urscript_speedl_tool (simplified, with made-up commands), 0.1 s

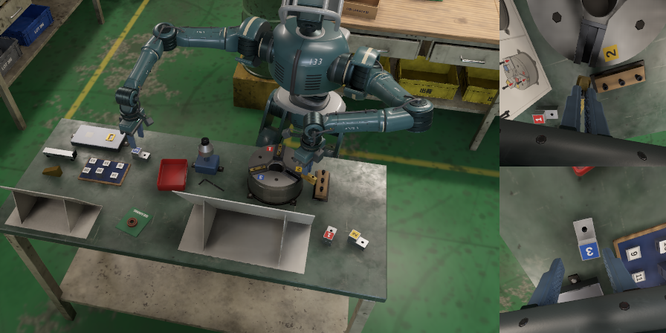R -416 1238 1214, -1 100 -1, -31 -1 -95, 52. L 198 1157 999, 0 100 1, 66 -1 76, 7. Base. Camera 1326, 1 75 66, 100 -1 0

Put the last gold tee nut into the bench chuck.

right: speedl(in_tool([0.000, 0.000, 0.000, 0.00, 0.00, 0.00]), a=5)
right: rq_move(135)
left: speedl(in_tool([0.006, -0.007, 0.135, 0.00, 0.00, 0.00]), a=5)
left: rq_move(255)
set_base([0.000, 0.000, 0.00])
